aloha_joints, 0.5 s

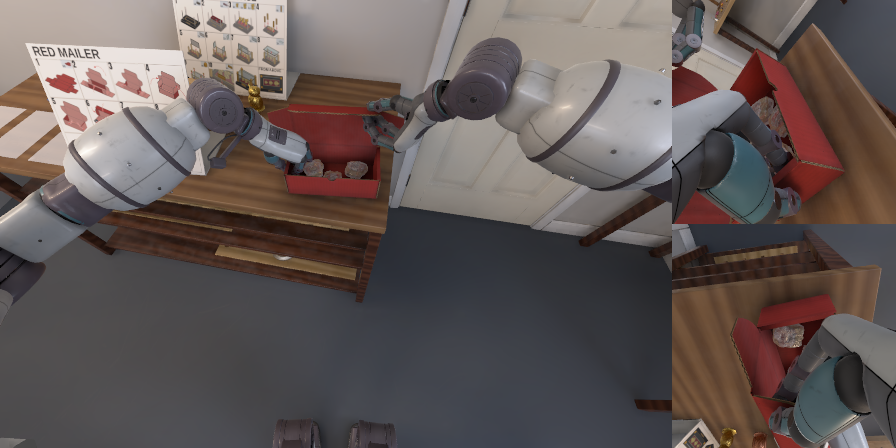R joints 94 53 -69 119 69 -55 -153, 748 -68 979, 72 67 -18, -25 1 -97, 0, tips 21 44 153, 28 64 155, 7 63 153. L joints 75 47 -51 107 74 -63 -52, 723 134 832, 37 4 -93, 0 100 5, 6, tips 22 -39 153, 32 -65 155, 5 -66 154. Torso joints 407. Base. Camera 215 2 1344, 54 2 -84, 3 -100 0
[1.311, 0.814, -0.885, 1.873, 1.284, -1.098, -0.901, 0.05, 0.022, -0.039, 0.153, 0.032, -0.065, 0.155, 0.005, -0.066, 0.154, 1.649, 0.923, -1.203, 2.072, 1.201, -0.962, -2.671, 0.00, 0.021, 0.044, 0.153, 0.028, 0.064, 0.155, 0.007, 0.063, 0.153, 0.407, 0.000, 0.000, 0.000]

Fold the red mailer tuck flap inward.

[1.312, 0.813, -0.886, 1.871, 1.285, -1.099, -0.904, 0.15, 0.022, -0.032, 0.153, 0.032, -0.072, 0.154, 0.005, -0.076, 0.154, 1.649, 0.923, -1.203, 2.071, 1.201, -0.961, -2.673, 0.11, 0.021, 0.036, 0.153, 0.027, 0.075, 0.155, 0.007, 0.073, 0.153, 0.407, 0.000, 0.000, 0.000]
